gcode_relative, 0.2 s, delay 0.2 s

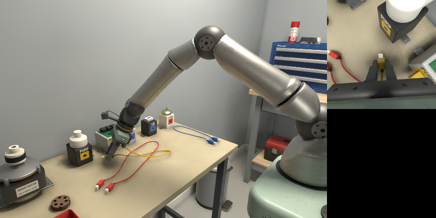R 653 287 37, 24 43 -87, 86 -50 -1, 17. Camera -36 722 507, 64 -70 -33, -73 -68 2

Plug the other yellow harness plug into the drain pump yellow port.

G91 G1 X-0.1 Y9.7 Z4.8 A-1.1 B1.3 C-14.4 S8.5
